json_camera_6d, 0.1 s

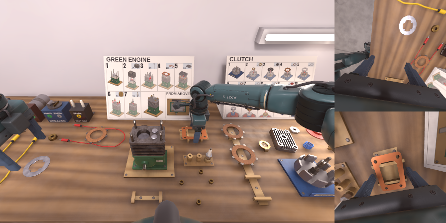R 118 88 648, 0 76 65, 0 -65 76, 84. L -362 99 383, 0 77 64, 1 -64 77, 84. Base. Head 0 40. Camera 507, 0 -77 -64
{"right": {"position": [0.118, 0.088, 0.648], "rotation": [-1.000, 0.005, -0.001, -0.004, -0.645, 0.764], "gripper": 0.084}, "left": {"position": [-0.362, 0.099, 0.383], "rotation": [-1.000, -0.005, 0.004, 0.006, -0.642, 0.767], "gripper": 0.084}, "base": [0.000, 0.000, 0.000], "head": [-0.002, 0.697]}

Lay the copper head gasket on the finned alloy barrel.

{"right": {"position": [0.118, 0.088, 0.648], "rotation": [-1.000, 0.005, -0.001, -0.004, -0.645, 0.764], "gripper": 0.069}, "left": {"position": [-0.362, 0.099, 0.383], "rotation": [-1.000, -0.005, 0.004, 0.006, -0.642, 0.767], "gripper": 0.084}, "base": [0.000, 0.000, 0.000], "head": [-0.005, 0.696]}
